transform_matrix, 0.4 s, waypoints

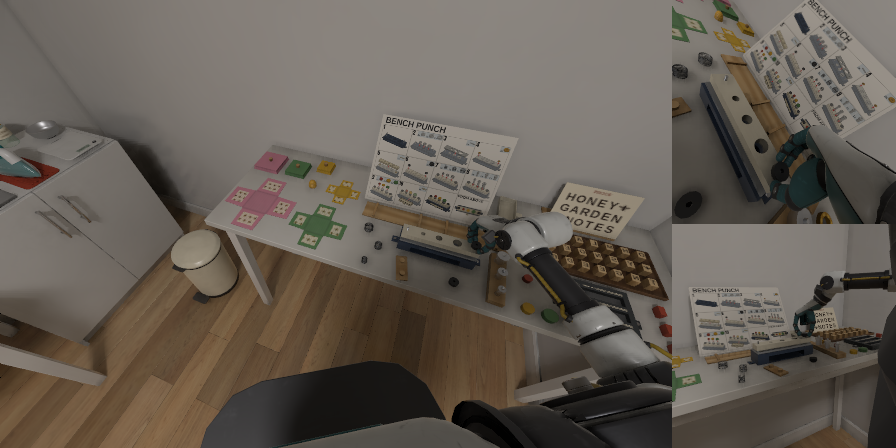R 440 -499 882, 0 -1 -100, 100 -2 0, 26, tips 15 26 124, 24 67 125, 6 67 125, -10 40 66, -21 39 59. Base. Camera 69 -19 1517, 63 -10 -77, -17 -99 0
matrix: 0.017 1.000 -0.002 0.440 1.000 -0.017 -0.009 -0.499 -0.009 -0.001 -1.000 0.882; gripper: 0.026; thumb: 0.015 0.026 0.124; index: 0.024 0.067 0.125; middle: 0.006 0.067 0.125; ring: -0.010 0.040 0.066; little: -0.021 0.039 0.059
base: 0.000 0.000 0.000

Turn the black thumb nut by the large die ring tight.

matrix: 0.047 0.999 0.000 0.441 0.999 -0.047 0.001 -0.499 0.001 0.000 -1.000 0.882; gripper: 0.020; thumb: 0.015 0.028 0.124; index: 0.024 0.062 0.125; middle: 0.006 0.060 0.125
